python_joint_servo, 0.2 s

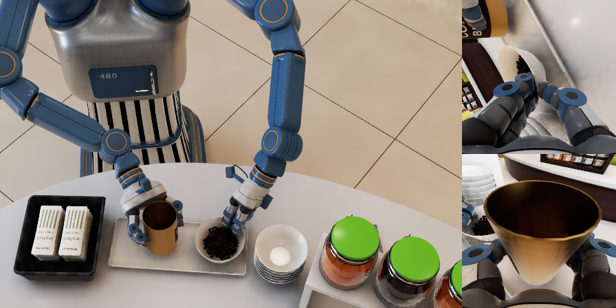R joints 22 91 53 83 1 -36 4, 688 79 85, 84 42 -34, 45 -89 3, 66, tips 0 -45 115, 15 44 117, -15 43 117. L joints 44 74 50 61 -34 38 -61, 677 256 61, 47 -51 -72, -49 53 -69, 0, tips 0 9 114, 15 -10 120, -15 -10 119. Torso joints 193. Camera 1421 136 1436, -56 8 -82, 11 99 2
right.servo_j([0.386, 1.594, 0.923, 1.441, 0.022, -0.626, 0.064])
right.gripper.move(0.066)
right.move_thumb(0.000, -0.045, 0.115)
right.move_index(0.015, 0.044, 0.117)
right.move_middle(-0.015, 0.043, 0.117)
left.servo_j([0.763, 1.286, 0.865, 1.071, -0.594, 0.660, -1.069])
left.gripper.move(0.000)
left.move_thumb(0.000, 0.009, 0.114)
left.move_index(0.015, -0.010, 0.120)
left.move_middle(-0.015, -0.010, 0.119)
torso.move(0.193)

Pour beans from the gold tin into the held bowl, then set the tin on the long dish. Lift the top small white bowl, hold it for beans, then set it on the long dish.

right.servo_j([0.399, 1.632, 0.927, 1.416, -0.011, -0.606, 0.083])
right.gripper.move(0.051)
right.move_thumb(0.000, -0.020, 0.108)
right.move_index(0.015, 0.022, 0.112)
right.move_middle(-0.015, 0.020, 0.111)
left.servo_j([0.768, 1.289, 0.866, 1.076, -0.594, 0.652, -1.073])
left.move_thumb(0.000, -0.002, 0.107)
left.move_index(0.025, 0.015, 0.099)
left.move_middle(-0.024, 0.015, 0.099)
